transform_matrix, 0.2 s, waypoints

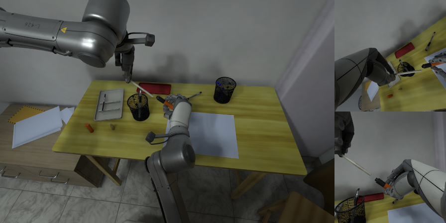R 608 -110 157, 70 50 -50, 71 -43 56, 9, tips 16 33 135, 25 59 135, 5 59 134, -12 69 132. L 602 17 275, -19 13 -97, -96 -22 16, 0, tips 17 -41 134, 19 -58 135, 7 -49 68, -11 -47 60. Base. Camera 199 -199 627, 61 14 -78, 16 -99 -6
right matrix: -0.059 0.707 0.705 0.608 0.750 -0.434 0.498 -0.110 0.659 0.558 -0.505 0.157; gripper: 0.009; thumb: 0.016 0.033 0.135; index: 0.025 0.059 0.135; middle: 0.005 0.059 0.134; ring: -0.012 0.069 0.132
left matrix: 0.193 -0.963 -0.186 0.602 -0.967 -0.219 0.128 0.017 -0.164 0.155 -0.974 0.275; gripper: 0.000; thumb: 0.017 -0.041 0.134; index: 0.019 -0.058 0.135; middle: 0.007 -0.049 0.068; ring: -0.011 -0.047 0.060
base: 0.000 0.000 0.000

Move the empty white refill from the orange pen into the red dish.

right matrix: -0.058 0.707 0.705 0.608 0.751 -0.435 0.498 -0.110 0.658 0.558 -0.505 0.157; gripper: 0.000; thumb: 0.024 0.074 0.116; index: 0.020 0.034 0.122; middle: 0.006 0.046 0.127; ring: -0.011 0.069 0.132
left matrix: 0.193 -0.963 -0.189 0.602 -0.967 -0.219 0.131 0.021 -0.167 0.157 -0.973 0.279; thumb: 0.018 -0.056 0.129; index: 0.020 -0.043 0.129; middle: 0.007 -0.048 0.068
